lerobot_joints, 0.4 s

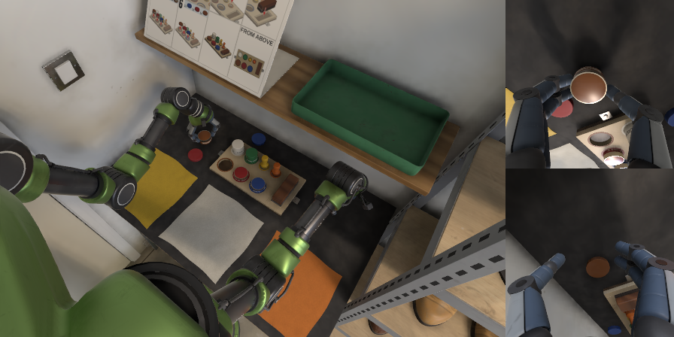R joints 6 23 84 -11 -68 -164, 668 -299 71, 0 0 -100, -93 36 0, 73, tips 0 -46 145, 12 45 146, -12 44 146. L joints 11 18 86 28 -75 134, 623 274 34, 0 0 -100, 82 -57 0, 44, tips 0 30 144, 12 -31 146, -12 -30 146. Torso joints 599. Base. Camera 131 -308 991, 43 30 -85, 59 -80 1
{"right_j1.pos": 5.7, "right_j2.pos": 23.3, "right_j3.pos": 83.8, "right_j4.pos": -10.9, "right_j5.pos": -68.3, "right_j6.pos": -163.8, "right_grip.pos": 58, "right_thumb_x.pos": 0.0, "right_thumb_y.pos": -46.0, "right_thumb_z.pos": 145.3, "right_index_x.pos": 11.5, "right_index_y.pos": 44.6, "right_index_z.pos": 146.4, "right_middle_x.pos": -11.5, "right_middle_y.pos": 44.4, "right_middle_z.pos": 146.3, "left_j1.pos": 10.9, "left_j2.pos": 17.6, "left_j3.pos": 86.1, "left_j4.pos": 28.1, "left_j5.pos": -75.2, "left_j6.pos": 134.3, "left_grip.pos": 35, "left_thumb_x.pos": 0.0, "left_thumb_y.pos": 30.2, "left_thumb_z.pos": 144.3, "left_index_x.pos": 11.5, "left_index_y.pos": -31.5, "left_index_z.pos": 145.9, "left_middle_x.pos": -11.5, "left_middle_y.pos": -30.4, "left_middle_z.pos": 146.3, "t1.pos": 599.1, "forward.pos": 0.0, "left.pos": 0.0, "turn_left.pos": 0.0}

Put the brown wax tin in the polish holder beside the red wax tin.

{"right_j1.pos": 5.7, "right_j2.pos": 23.3, "right_j3.pos": 83.9, "right_j4.pos": -10.9, "right_j5.pos": -68.3, "right_j6.pos": -163.9, "right_grip.pos": 58, "right_thumb_x.pos": 0.0, "right_thumb_y.pos": -45.8, "right_thumb_z.pos": 145.3, "right_index_x.pos": 11.5, "right_index_y.pos": 45.0, "right_index_z.pos": 146.4, "right_middle_x.pos": -11.5, "right_middle_y.pos": 44.7, "right_middle_z.pos": 146.3, "left_j1.pos": 7.2, "left_j2.pos": 14.6, "left_j3.pos": 94.5, "left_j4.pos": 26.8, "left_j5.pos": -79.1, "left_j6.pos": 138.1, "left_grip.pos": 23, "left_thumb_x.pos": 0.0, "left_thumb_y.pos": 15.1, "left_thumb_z.pos": 140.0, "left_index_x.pos": 11.5, "left_index_y.pos": -18.2, "left_index_z.pos": 143.2, "left_middle_x.pos": -11.5, "left_middle_y.pos": -16.5, "left_middle_z.pos": 143.3, "t1.pos": 599.1, "forward.pos": -0.2, "left.pos": -0.1, "turn_left.pos": 0.0}
